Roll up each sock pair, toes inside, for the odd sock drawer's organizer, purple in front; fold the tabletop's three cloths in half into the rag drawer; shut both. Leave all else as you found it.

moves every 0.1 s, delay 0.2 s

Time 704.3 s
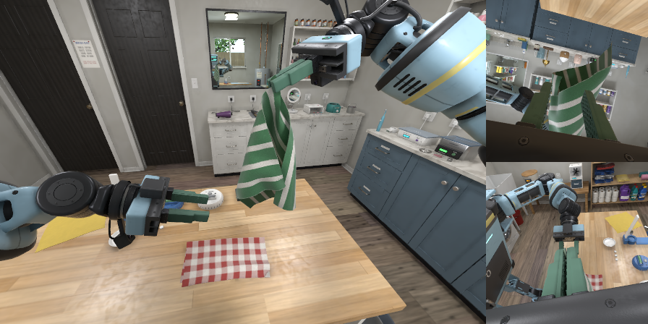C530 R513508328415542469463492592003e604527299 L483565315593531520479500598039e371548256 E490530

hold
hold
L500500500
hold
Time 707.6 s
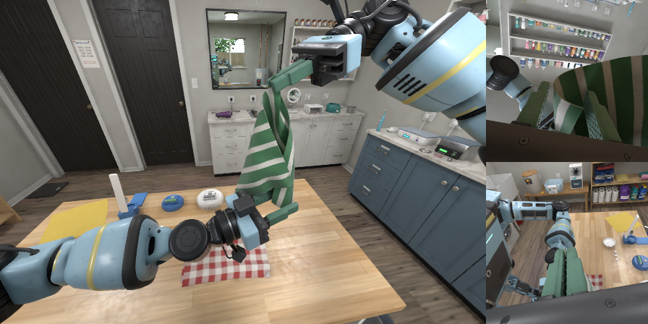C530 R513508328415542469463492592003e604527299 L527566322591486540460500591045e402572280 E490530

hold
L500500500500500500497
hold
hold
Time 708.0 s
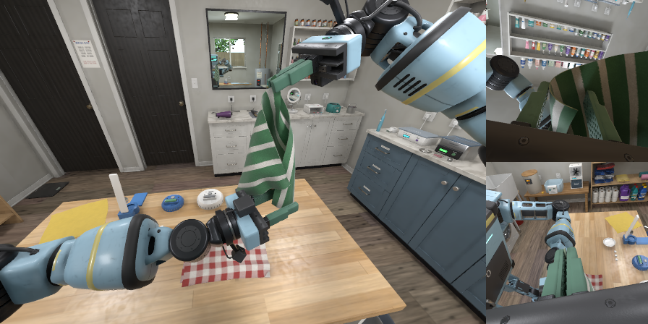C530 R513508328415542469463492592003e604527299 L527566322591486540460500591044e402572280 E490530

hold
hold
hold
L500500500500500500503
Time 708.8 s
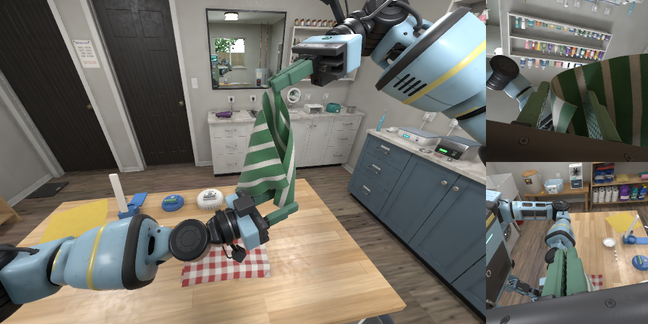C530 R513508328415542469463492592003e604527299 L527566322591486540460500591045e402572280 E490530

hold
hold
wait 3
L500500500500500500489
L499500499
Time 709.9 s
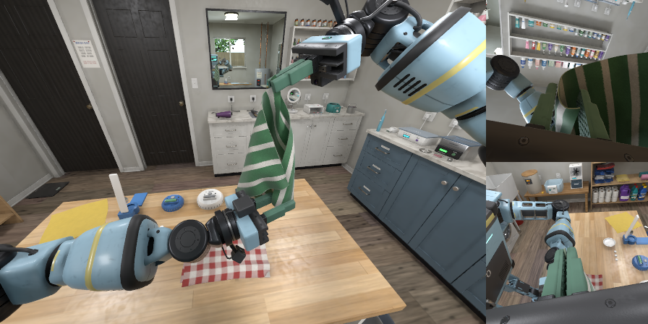C530 R513508328415542469463492592003e604527299 L526566322591486540460500591024e401571279 E490530

L499500498500500500493
L498500498
L498500499500500500495
L498500499500500500495
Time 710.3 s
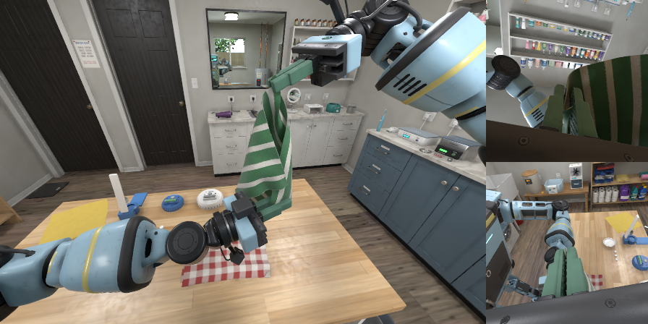C530 R513508328415542469463492592003e604527299 L525566321591486540460500591009e400571279 E490530

hold
hold
hold
hold
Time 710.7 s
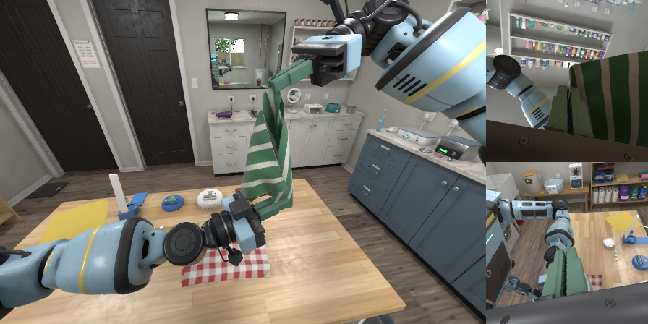C530 R513508328415542469463492592003e604527299 L525566321591486540460500591003e400571279 E490530

hold
hold
hold
hold
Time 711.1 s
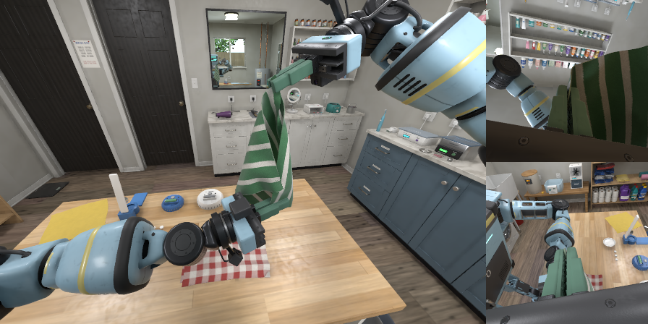C530 R513508328415542469463492592003e604527299 L525566321591486540460500591003e400571279 E490530

hold
hold
hold
hold
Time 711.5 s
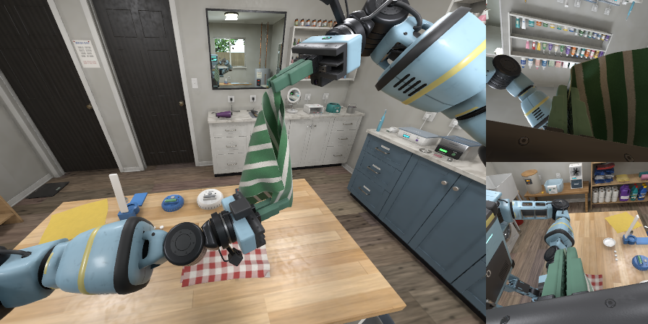C530 R513508328415542469463492592003e604527299 L525566321591486540460500591003e400571279 E490530

hold
hold
hold
hold
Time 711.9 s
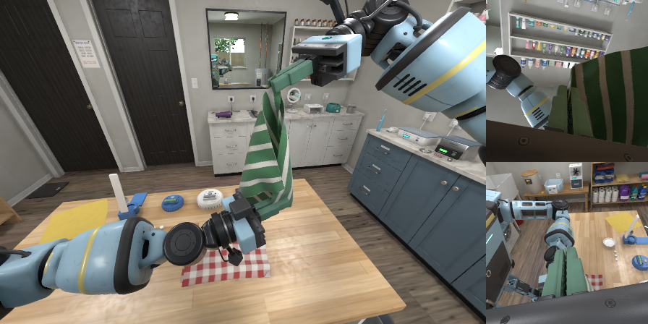C530 R513508328415542469463492592003e604527299 L525566321591486540460500591003e400571279 E490530

hold
hold
hold
R500500500497503497500 L499499499
R500500499493505494500 L498498499
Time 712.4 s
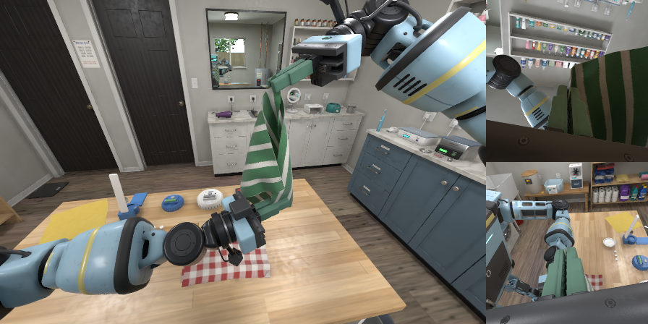C530 R513508328415542469463492592003e604527299 L525566321591486540460500591003e400571279 E490530

R500499498491506492500 L496497499499500501500
R500500499491506492500 L495497499
R500500499491507492500 L495498498500500502500
R500501499491507492500 L495499498500500503500
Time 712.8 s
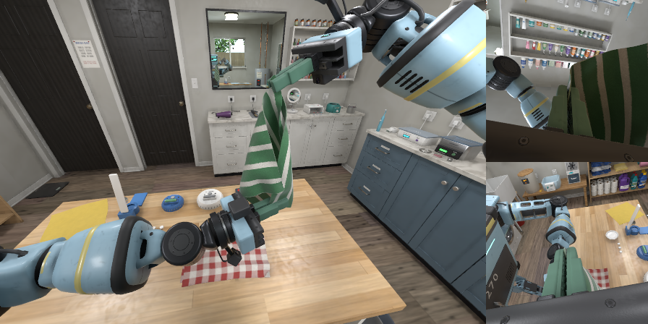C530 R513508328416546470468503595003e604524299 L524565320591487540460500591003e399570279 E490530

R500499498491508491500 L495498498499501503500
R500501498491508491500 L494499497499501503500
R500500498491508491500e499489494 L492499497499500503500
R500501498490509491500 L491499497499500503500
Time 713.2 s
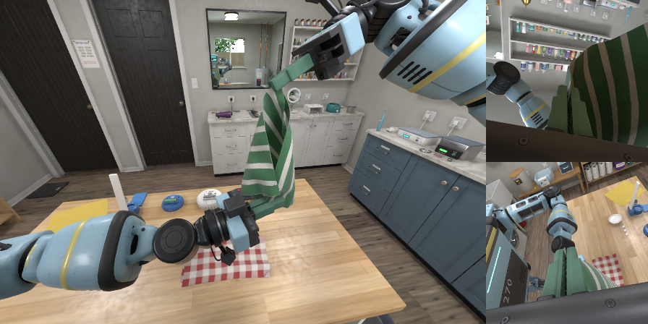C530 R513508327420554473482521596003e603520297 L521565319591491539460499592003e396563278 E490530

R501500498490510491500 L491500497499501504500
R501501498491510491500 L491500497499501505500
R500501498491510491500 L490500496498501505500
R500503498490510491500 L489500496498500505500
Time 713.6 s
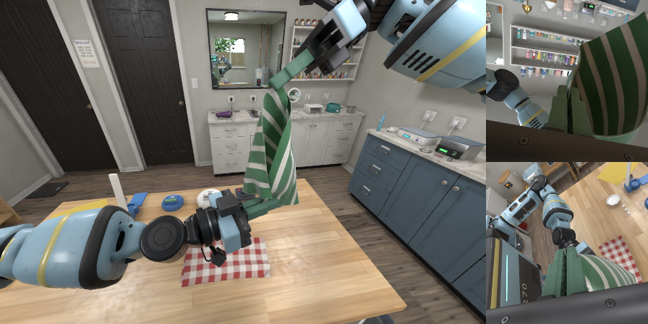C530 R513508326424560475499537593003e602515295 L517564318592497539461498592003e392556277 E490530

R500502498490511491500 L489501496498500505500
R500502498491511491500 L488501496498501506500e492475492
R500502497491511491500 L487501496498501506500e492473491
R500504497491512491500 L487500496499501506500e493474491
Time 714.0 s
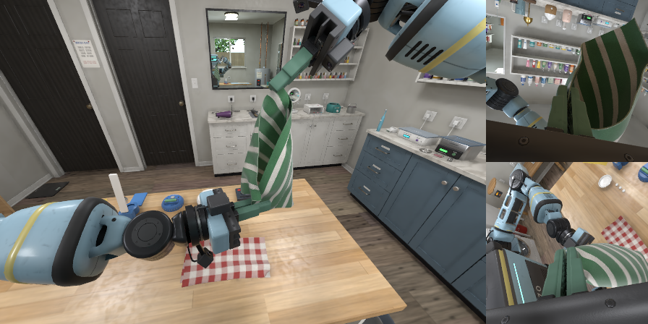C530 R513509326429566478517547586003e601512294 L513564316592504539461498592003e389549275 E490530

R501505498491513491500 L486502496498501507500
R501504498491513491500 L486501496498501508500
R500504497491513491500 L485501495498501508500
R500505497491513491500 L484502495497501508500e495475487
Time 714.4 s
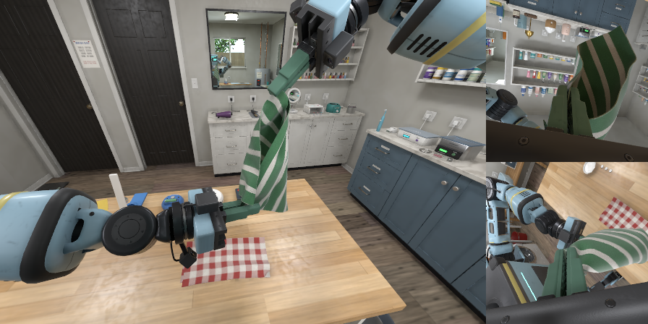C530 R513511325435574481541555572003e600507292 L506565315592515537463497593003e385535269 E490530

R500505498492514491500 L484502496497501508500e496476487
R501506498492514491500 L484502496498501508500e495478486
R501507497492515491500 L483502495498501508500
R500508497492515491500 L483502495497501509500
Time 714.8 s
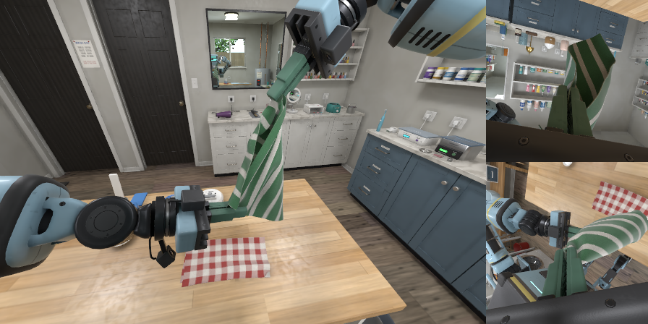C530 R513513324442580484562557554003e598503290 L500566313590527535465496594003e382525263 E490530

R500508498493515492500 L483502496497502509500
R501508498493515492500 L482501496497502509500e493490486
R501509497493515492500e497497499 L482502496497501509500e494491487
R500510497494516491500 L482501496497501510500e495490487
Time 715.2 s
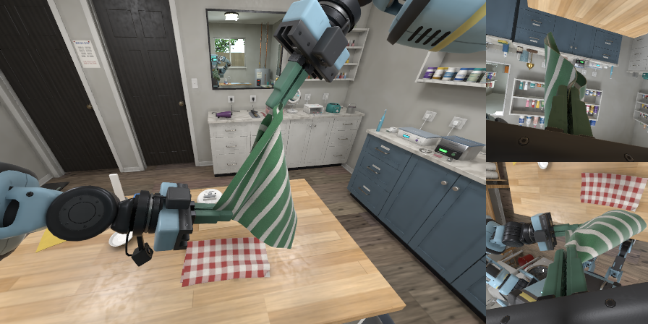C530 R513517323449585487579552531003e597501288 L492566311586539531468496594003e380519257 E490530

R500510497494516492500e497497499 L483501496497501510500e496492489
R500511497494516492500e498501502 L482501497497501510500
R501512498494516492500e498501502 L483501497497501510500
R501512498495516492500 L483499497497501510500e496498492
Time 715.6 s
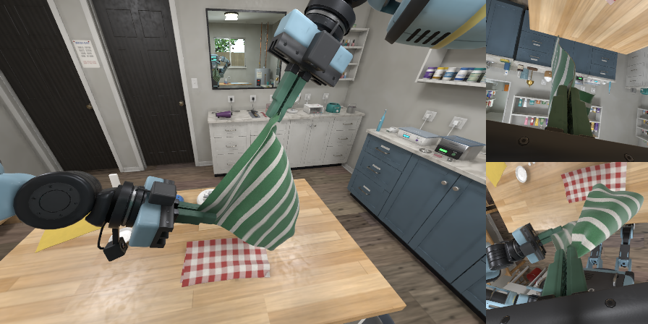C530 R513522321457590489590544506003e596500288 L484567309580553528470495595003e378516252 E490530

R500514498495516493500e497501502 L483501497497501510500e496500494
R500513497496516493500e498502503 L483500497497502510500
R500513497496516493500 L485498498497502510500e500495496
R501515498496517493500e496499501 L486499498497501510500e499499498
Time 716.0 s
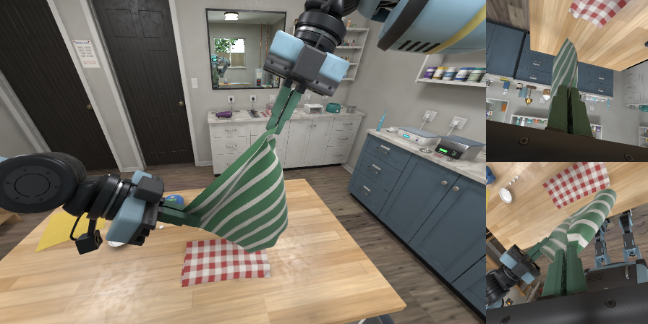C530 R513527320465593492593533481003e595500288 L477567307572565524472495596003e377514248 E490530

R500515498496517493500e496502504 L485500498497501510500
R500515498497516493500e495500503 L486499498497501510500
R500514497498516494500 L487498499497502510500
R501516497497516494500 L488500498497502510500e503497502
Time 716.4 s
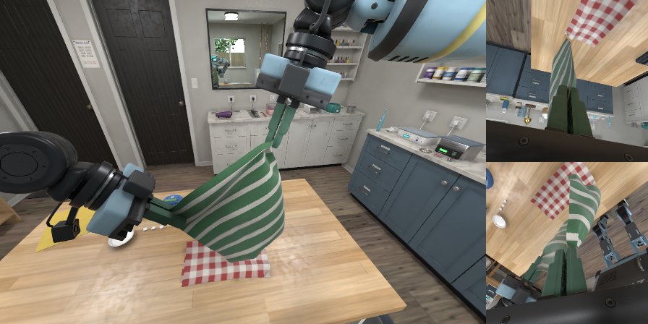C530 R513533319474596494587521456003e594500289 L470566307562576520475496597003e377512247 E490530

R500515498497516496500 L489498499498501509500e502500503
R500516498497516498500e502504502 L489499499497501509500e504498504
R500515498497515500500e505509505 L490498500497501509500
R501516499497515500500e505508504 L492498500497501509500
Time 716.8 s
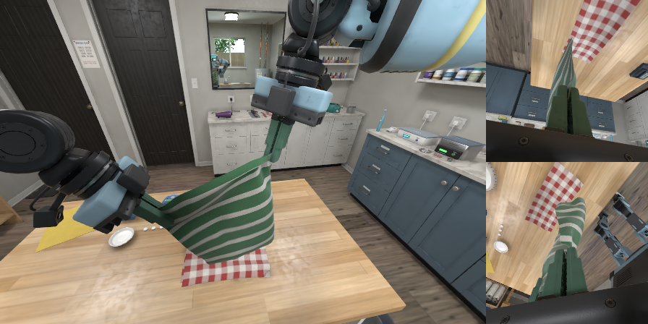C530 R514540319480598496577513438003e593499289 L465566306552584516477496597003e378512248 E490530

R501515498497515500500 L493498499498501509500
R500515498497514500500 L493499499498501508500e506497505
R500508499498509499500 L495498500498501505500e503501505
R500503500 L498500500499500502500
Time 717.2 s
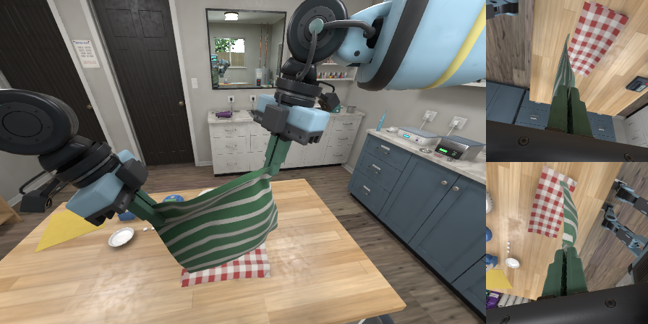C530 R514546317479598496561510421003e595501290 L461565306540591511479497598003e381508249 E490530

R500500500500500500500
hold
hold
hold
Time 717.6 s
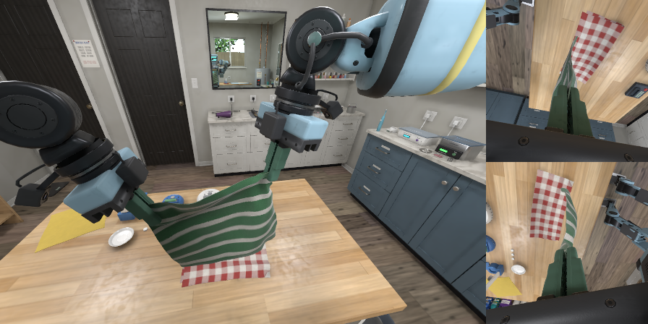C530 R514548317480598496554508416003e595501289 L460565305536593510480498598003e381508250 E490530

R499506499499506500500 L498499501499501503500
R500512499498512500500 L495499501498501507500
R501515499497514500500 L495499500498501508500
R501514499497514499500 L496498500498501507500
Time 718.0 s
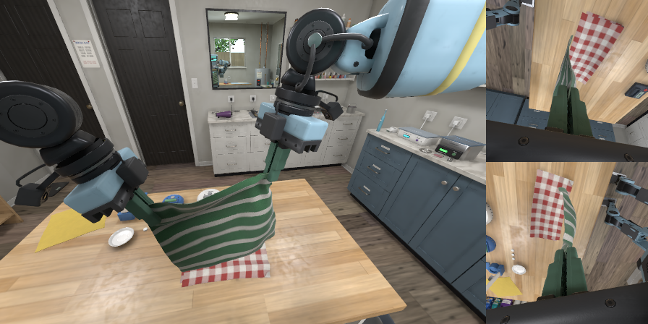C530 R514550317480598496549507413003e596501289 L460564306533594508481498598003e383507251 E490530

R500513498497514499500 L497498500498501507500
R500513498498513500500 L497499500498501506500
R500512499498512500500 L497500501498501506500e507500508
R500511499497512500500 L498499501498500505500
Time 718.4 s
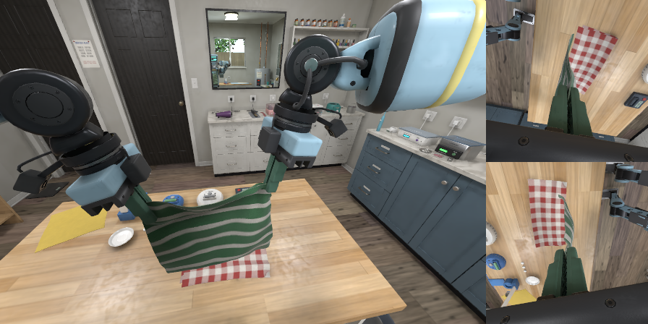C530 R514556316480598496533503405003e596501289 L458564306524597506482499598003e386505252 E490530

L499500500499500503500e504502506
R500502500500502500500
L500500500
hold
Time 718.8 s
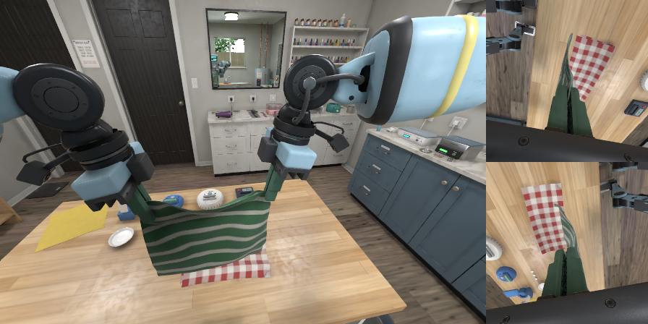C530 R514560316479598496518500402003e596502289 L457564306517598503483500598003e388505255 E490530

hold
E509513
E524536
E538557
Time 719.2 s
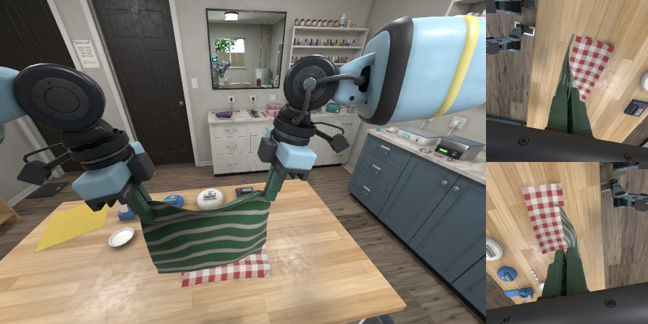C530 R514560316479598497517500402003e596501289 L457564306517598503483500599003e388505255 E490530

E539559
E527541
hold
hold
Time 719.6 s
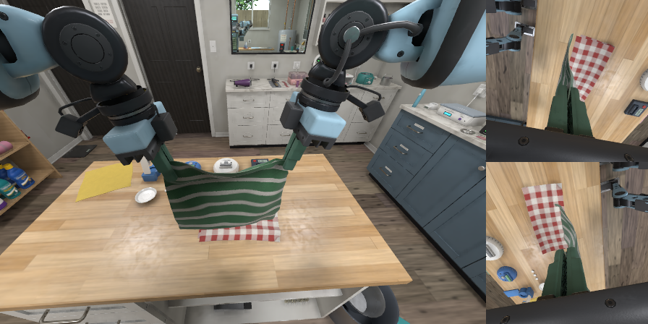C541 R525556315479598499505500400003e603497279 L468559312518598501495500600003e392501270 E497541

hold
hold
hold
hold
hold
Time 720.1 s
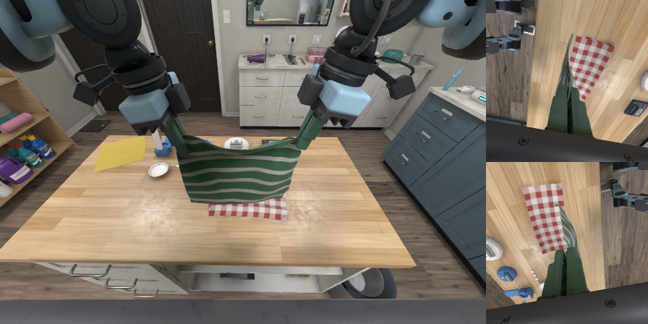C545 R529554315479598500501500400003e605496274 L472558315518598500500500600003e394499276 E500545

B500502500
B499506500
B498510500
B498514500
B498518500
B497522500
